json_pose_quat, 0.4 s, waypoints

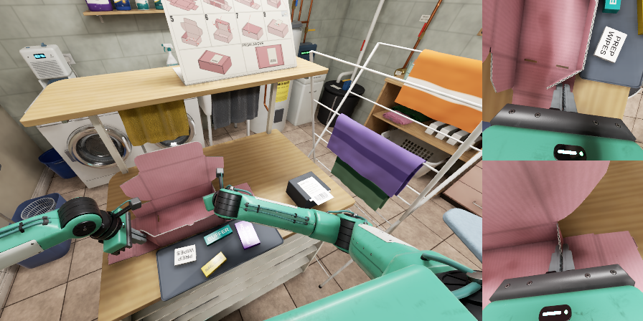R 600 -49 37, 72 11 -68, 16 -99 0, 3. L 483 208 50, 12 -30 -95, -99 -15 -8, 3. Base. Camera 133 -21 636, 71 -20 -67, -27 -96 0
{"right": {"position": [0.600, -0.049, 0.037], "rotation": [0.030, -0.915, -0.072, -0.397], "gripper": 0.003}, "left": {"position": [0.483, 0.208, 0.050], "rotation": [0.074, 0.745, -0.647, 0.144], "gripper": 0.003}, "base": [0.000, 0.000, 0.000]}

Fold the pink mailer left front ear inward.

{"right": {"position": [0.599, -0.048, 0.028], "rotation": [0.034, -0.915, -0.076, -0.395], "gripper": 0.005}, "left": {"position": [0.520, 0.156, 0.050], "rotation": [0.147, 0.723, -0.633, 0.233], "gripper": 0.007}}
